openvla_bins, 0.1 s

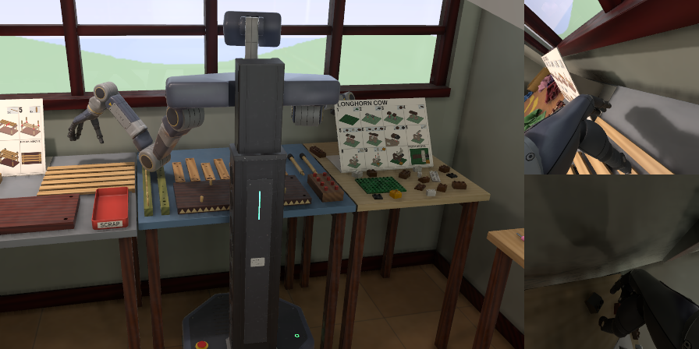R 507 -190 2401, 38 90 21, 59 -41 69, 30, tips 15 16 124, 15 78 125, 6 44 74, -10 40 66, -22 39 60. L -688 -142 2016, -3 92 39, 94 15 -30, 96, tips 15 12 123, 21 -106 124, 4 -106 125, -13 -107 122, -28 -104 102. Base. Camera 804, 3 -92 -39

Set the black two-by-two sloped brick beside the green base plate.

128 130 130 128 128 128 80 128 128 128 128 128 128 128 128 128 128 128 128 128 128 128 128 128 128 128 128 128 255 128 128 128 128 128 128 128 128 128 128 128 128 128 128 128 128 128 128
